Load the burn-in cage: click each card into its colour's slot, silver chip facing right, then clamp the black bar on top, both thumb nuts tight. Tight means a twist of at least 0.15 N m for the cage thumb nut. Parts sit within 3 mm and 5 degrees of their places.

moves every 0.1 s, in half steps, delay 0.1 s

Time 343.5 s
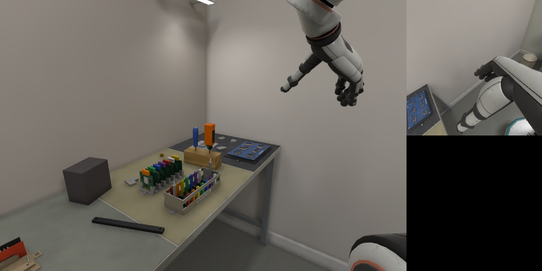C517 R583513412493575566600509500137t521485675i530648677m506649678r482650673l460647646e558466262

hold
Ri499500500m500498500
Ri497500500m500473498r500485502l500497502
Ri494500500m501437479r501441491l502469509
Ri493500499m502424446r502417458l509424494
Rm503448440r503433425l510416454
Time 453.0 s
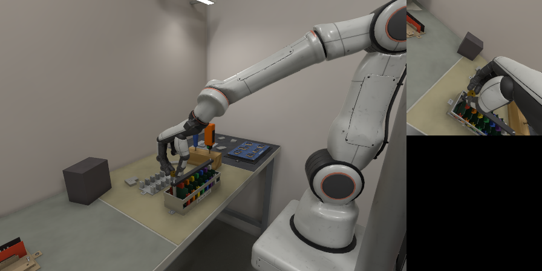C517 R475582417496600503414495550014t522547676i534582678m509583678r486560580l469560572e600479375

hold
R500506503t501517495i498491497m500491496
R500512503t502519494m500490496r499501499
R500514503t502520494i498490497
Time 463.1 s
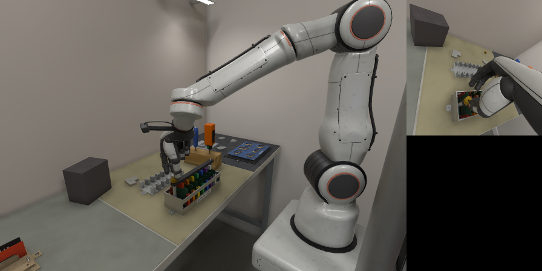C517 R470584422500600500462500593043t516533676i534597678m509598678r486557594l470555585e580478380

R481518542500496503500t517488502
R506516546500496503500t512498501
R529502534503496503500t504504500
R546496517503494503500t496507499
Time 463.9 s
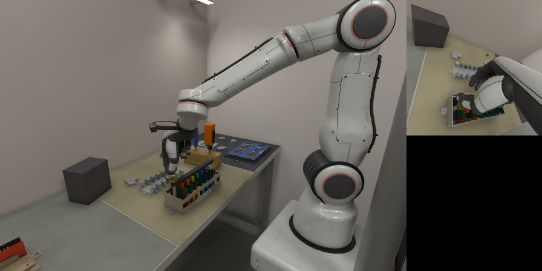C517 R474586425498600501457498590030t550546673i534597678m509598678r486557594l470555585e586478379

R492504465501488496500t467486504
R476510482498488496500t469482503
R466512506498490496500t475486501
R469512529500492497500t481493499
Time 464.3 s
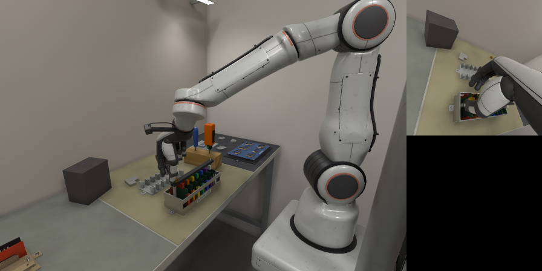C517 R468585421499600500451500587047t519529677i534597678m509598678r486557594l470555585e582478380

R484510544500492500500t487500499
R508510553502492501500t491509499
R529512550504492501500t493518499
R545516534504492501500t493525498
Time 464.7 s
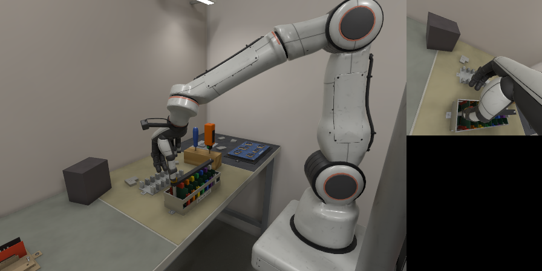C517 R468585428501600498448502585063t512513677i534597678m509598678r486557594l470555585e580478380

R548516511506490502500t499530497
R542510483505492504500t507514499
R523496462503494503500t510500501
R500496456503492500500t509495502
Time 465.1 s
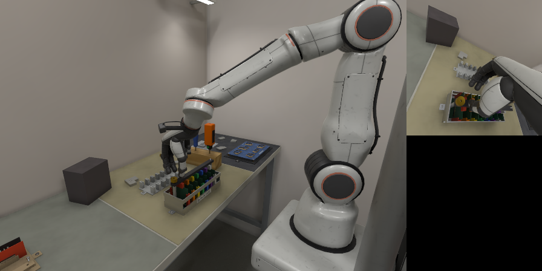C517 R475587425499600500443500582036t516540676i534597678m509598678r486557594l470555585e589478378

R493500455506494502500t505501501i500495500m500495500
R505502460515498510500t504506499i499497499m500496499r500500499l500500499
R513502469517500514500t504515496i499494498m500494497r500501496l500501497
R508502484t503522494i499490497m500490496r500500496l501501496
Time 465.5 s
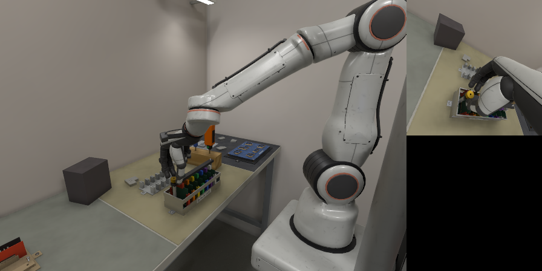C517 R475587417494599510441489580027t521545675i533592677m509593677r486557592l469556583e594478378

Rr500500496l501501496
R500500503t501511497i499494499r500500496l501501496
Rt502513496i499494499r500501496
Rt502514495i499493498m499497499r500501496l501501497
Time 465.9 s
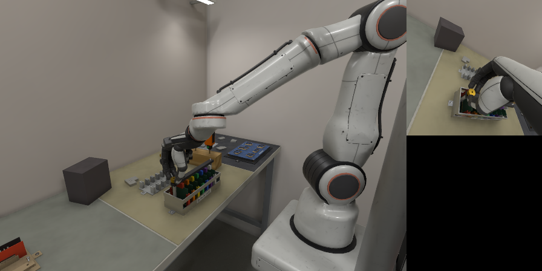C517 R476587416493599510441488580015t521551674i533589677m509586675r486558586l470557578e594478378

Rt502516495i499491498m499494499r500501496l500501497
Rr500501496l500501497
Rt503516495i498490498r499501496l500501497
Rt503517494i498490497m500495498r499501497l500501497
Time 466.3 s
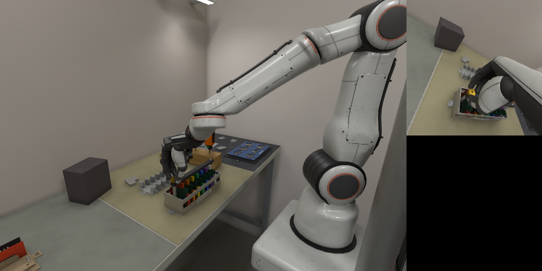C517 R476587416493599510441488580014t521551674i533588677m508585675r486559582l469559574e594478378

Rt503518494i498489497r499502498
R500500503500514500500m500495498
R499500502500542500500r500502499
R497500500500562500500
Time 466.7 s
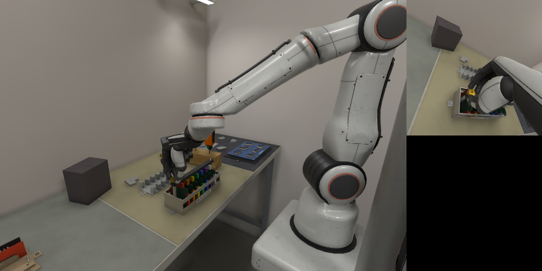C517 R476587416494599511453488587014t522551674i533588677m508584675r486560580l469559572e590478379

R496500499500570500500
R497500500498556499500
R499502502500532497500
R500500503
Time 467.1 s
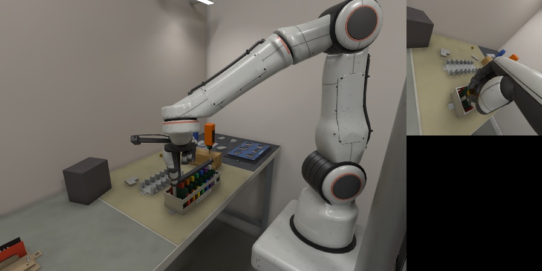C517 R475587416498599512489488599013t521551674i533587677m508584675r486561579l469559572e576478379

hold
hold
R497500503499530502500
R497500503499558502500
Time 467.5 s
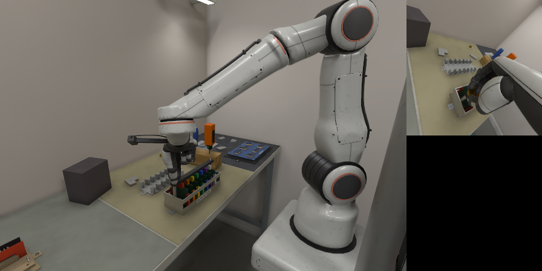C517 R475587416499599512498488599013t521551674i533587677m508584675r486561579l469559572e573479378

R495500503498570499500
R495500503498566499500
R497500503498542499500
R500500503498516499500
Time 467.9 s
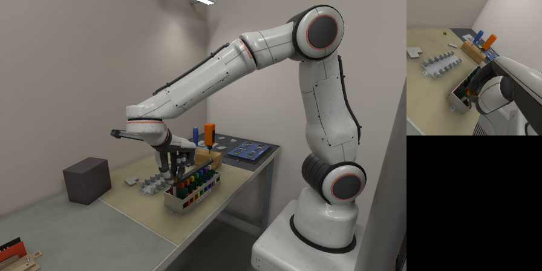C517 R474587416504599511540488591013t520551674i533587677m508584675r486561579l469559572e557483378

hold
R500500503500500500500
hold
R500500503500506500500t504519494i498489497m500495499
R499500504500530500500
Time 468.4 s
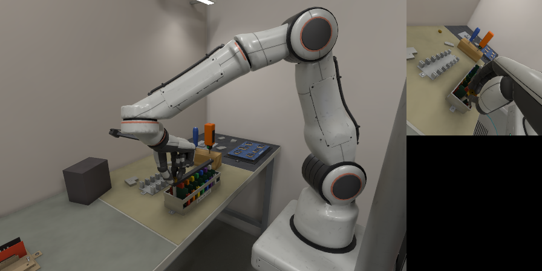C517 R474587416504599511542488590013t521551674i533587677m508584675r486561579l469559572e556483378

R498500506499556502500
R496500505497568500500
R498500506497564500500
R499500504498540499500t505521493i499487496m500494498
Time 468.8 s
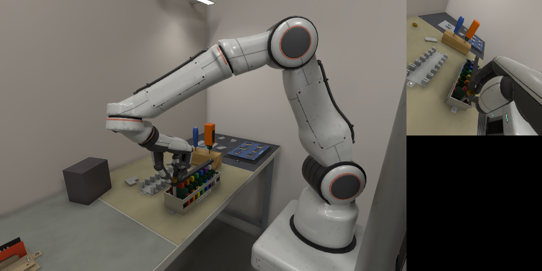C517 R474587416507599509574489566013t521551675i533587678m508584676r486561579l469559572e543489381

R500500503498514499500
hold
R502500504499500502500
hold
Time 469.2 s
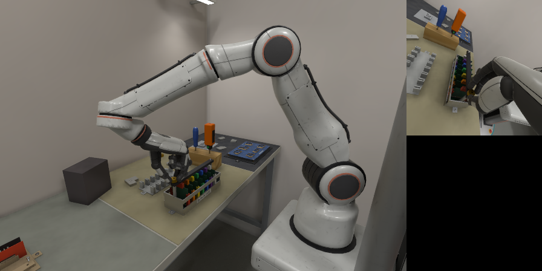C517 R474587416509599508581488557013t521551675i534587678m508584676r486561579l469559572e541490382

hold
R501500506499530502500
R499500507499560502500
R498500509497570500500
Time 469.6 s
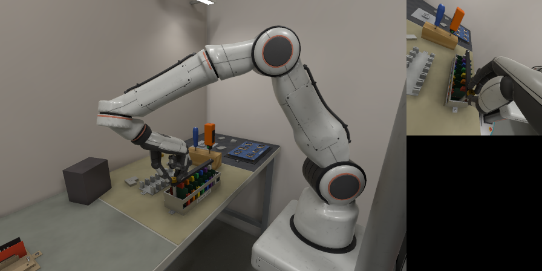C517 R474587416509599506589489545013t521551675i534586678m508583676r486561579l469559572e537493384

R498500509497566500500
R499500507499542502500
hold
hold
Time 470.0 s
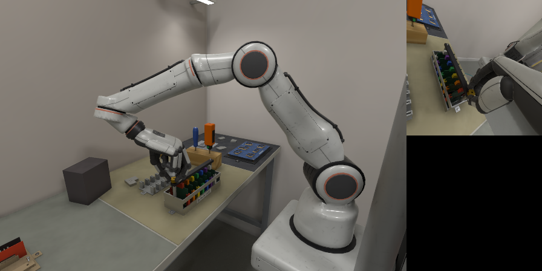C517 R473587417510599502599489508013t521552675i534587678m508584676r486561579l469559572e532497389

R502500507499530502500
R501500508499560502500
R502500510497570500500
R504500508499564502500
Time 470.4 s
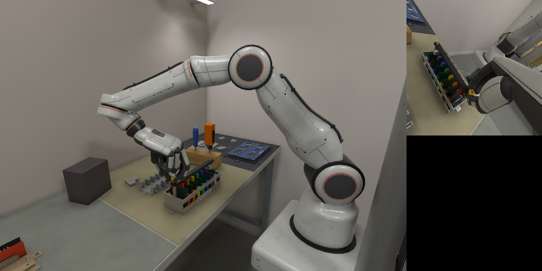C517 R473587417510599499597490480013t521552675i534587678m508584676r486561579l469559572e529500395

R504500508499542502500
R503498505
Rt506520493i497487495
hold
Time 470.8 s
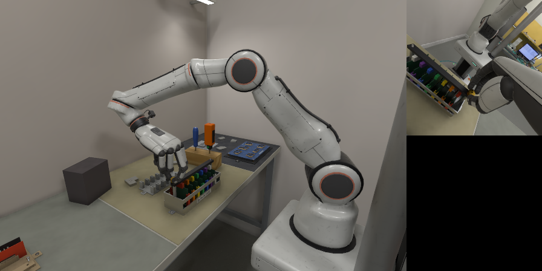C517 R473587418510599496589489456013t521552675i534587678m508584676r486561579l469559572e530500398

R503500505499506502500
R505500507499530502500
R505498507499556502500
R506498508500568503500
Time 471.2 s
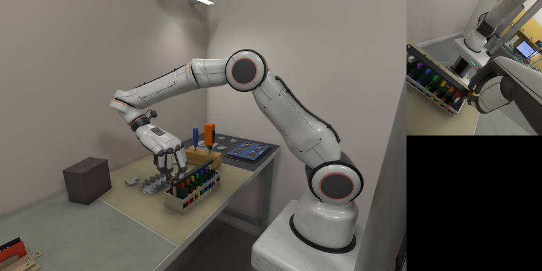C517 R474587418509599495582490443013t522551675i534587677m508584676r486561579l469559572e531500401

R506498508500566503500
R505498507499542502500
hold
hold
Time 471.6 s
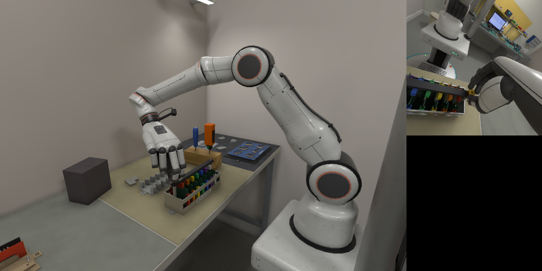C517 R474587418507599492555489417013t522551675i534587677m508584676r486561579l469559572e536498404

Rt504515495i498489497m501496498
Rt501505499i499496499m500499500
R505498504500500503500t500499500i500501500m500501500
Rt500499500
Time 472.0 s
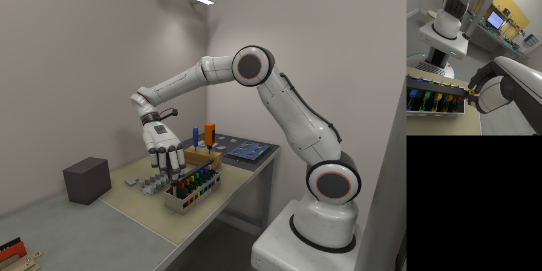C517 R474587418506599492555490417015t522550675i534588678m508585677r486561579l469559572e536497404

Rt500498500i500501500m500502500
Rt500498500i500502500m500502500
Rt500493500i500506500m500506500r500499502l500499502
Rt500489501i500509500m501512501
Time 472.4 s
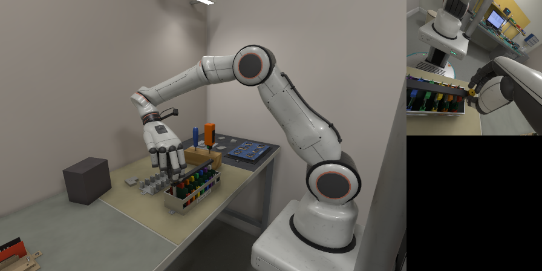C517 R474587419506600492555490417022t521547675i534592678m508588676r486561580l469559572e536497404

Rt500490501i500506500m501512501r500497508l501497507
Ri500502500m501506501r500498506l501498505
Rm500500501l502497505
Rt500499500r500498505l501498504
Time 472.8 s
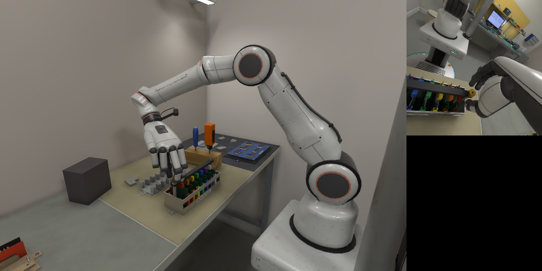C517 R474587419505600492555490417040t521537676i534597678m509598678r486558587l470556579e536497404

R503498500500494500500t500499500m500499500
R504498498500462500500r500500503l500500502
R503498497500426500500r500500502l500501502
R499498494501408498500r500501502
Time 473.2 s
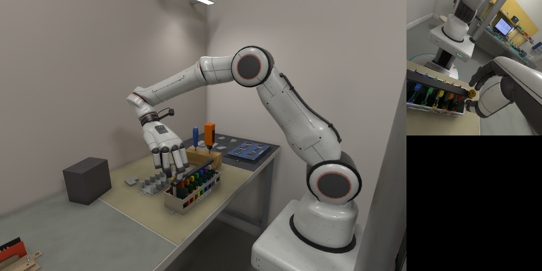C517 R474587419507600493576491436040t521536676i534597678m509597678r486557592l470555583e533499401

R498500493501404498500r500500502l500501502
R498500493501400498500
R501498493503402497500
R502498494504402498500
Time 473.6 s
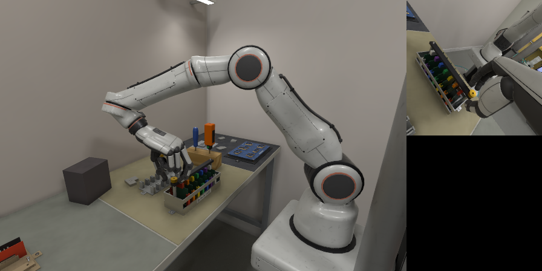C517 R474587418510600500600490502040t521536676i534597678m509597678r486557594l469555585e532497390

R504498495504402498500l501500500
R504498495501402498500
R504496495501408498500
R504496495503438500500
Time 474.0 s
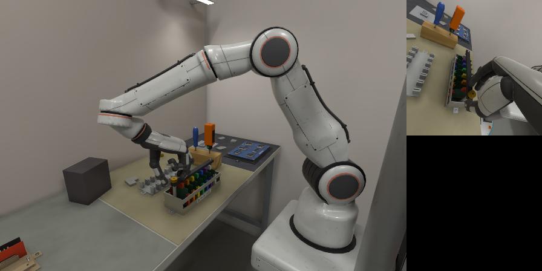C517 R474587417508599507573489567040t521536676i534597678m509597678r486557594l470555585e544488381

hold
R502500501
R502500501500500500500
hold
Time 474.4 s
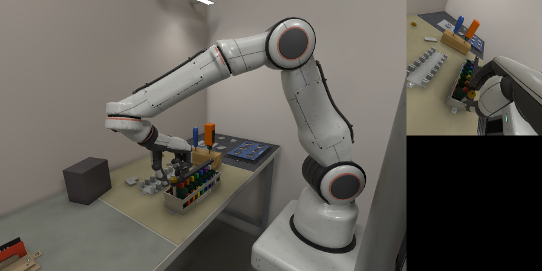C517 R474587417507599509566489575040t521536676i534597678m509597678r486557594l470555585e547487380

hold
R509498505
R514498511
R517498514
R516498516499500502500
